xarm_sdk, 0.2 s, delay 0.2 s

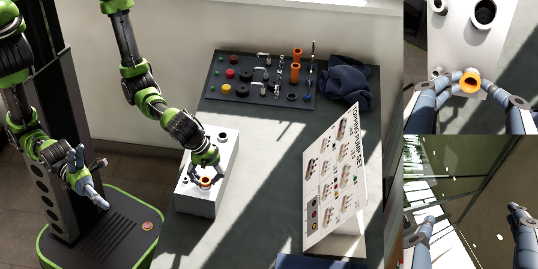R 491 -375 508, 68 -24 69, -65 24 72, 126, tips 0 -75 146, 12 74 147, -12 74 147. L 545 25 128, -2 -1 -100, 92 38 -2, 29, tips 0 24 144, 12 -22 146, -12 -22 146. Base. Camera 1223 -959 1551, -40 58 -71, 84 55 -3
right.set_servo_cartesian([490.9, -375.2, 508.2, 46.0, 0.2, 70.1])
right.set_gripper_position(850)
right.move_thumb(0.0, -74.9, 145.6)
right.move_index(11.5, 73.7, 146.7)
right.move_middle(-11.5, 73.7, 146.7)
left.set_servo_cartesian([544.7, 25.2, 128.3, -178.9, 0.3, 112.5])
left.set_gripper_position(194)
left.move_thumb(0.0, 23.9, 144.2)
left.move_index(11.5, -22.0, 146.1)
left.move_middle(-11.5, -21.9, 146.0)
base.move(0.0, 0.0, 0.0)

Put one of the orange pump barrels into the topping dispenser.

right.set_servo_cartesian([490.9, -375.3, 508.1, 46.0, 0.2, 70.1])
right.move_thumb(0.0, -74.8, 145.6)
right.move_index(11.5, 73.6, 146.8)
right.move_middle(-11.5, 73.6, 146.8)
left.set_servo_cartesian([545.1, 25.5, 128.8, -178.9, 0.3, 112.5])
left.set_gripper_position(188)
left.move_thumb(0.0, 25.2, 144.4)
left.move_index(11.5, -22.8, 146.1)
left.move_middle(-11.5, -22.8, 146.0)
base.move(0.2, 0.0, 0.0)
